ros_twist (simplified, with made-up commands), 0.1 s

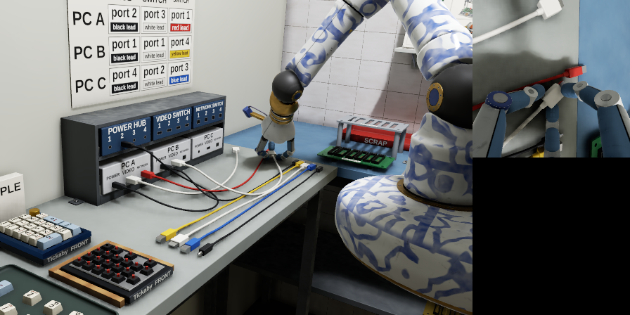R 532 -252 20, 34 -47 -82, -44 -85 30, 23, tips 0 -18 147, 20 12 146, -15 11 147. Base. Camera -35 862 383, 50 -82 -29, -84 -54 6

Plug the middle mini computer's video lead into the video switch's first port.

twist: {linear: {x: -0.004, y: 0.010, z: 0.005}, angular: {x: -0.61, y: -0.48, z: 0.02}}
gripper: {position: 0.008}
thumb: {thumb_x: 0.000, thumb_y: 0.000, thumb_z: 0.000}
index: {index_x: 0.000, index_y: 0.000, index_z: 0.000}
middle: {middle_x: 0.000, middle_y: 0.000, middle_z: 0.000}
cmd_vel: {linear: {x: 0.000, y: 0.000}, angular: {z: 0.00}}
